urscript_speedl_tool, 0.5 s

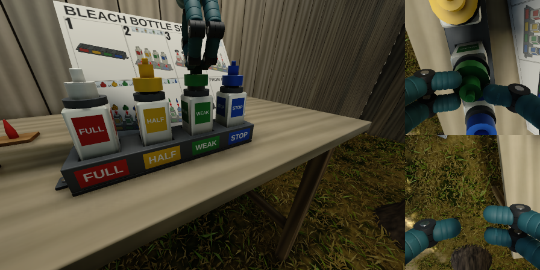R 260 -107 170, -1 100 1, -34 -1 94, 20, tips 0 -19 129, 12 18 131, -12 18 131. L -12 3 261, 0 100 0, -28 0 96, 19, tips 0 18 128, 12 -18 130, -12 -18 129. Base. Head 0 25. Camera 147, 0 42 91, 100 0 0

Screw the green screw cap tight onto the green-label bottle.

speedl(in_tool([0.000, 0.000, 0.000, 0.00, 0.00, 0.00]), a=5) # right
rq_move(214) # right
set_thumb([0.000, 0.000, 0.000]) # right
set_index([0.000, 0.000, 0.000]) # right
set_middle([0.000, 0.000, 0.000]) # right
speedl(in_tool([0.002, 0.000, 0.002, -0.01, 0.00, -1.94]), a=5) # left
rq_move(236) # left
set_thumb([0.000, -0.001, 0.007]) # left
set_index([0.000, 0.005, 0.006]) # left
set_middle([0.000, 0.006, 0.006]) # left
set_base([0.000, 0.000, 0.000])
set_head([0.00, 0.00])
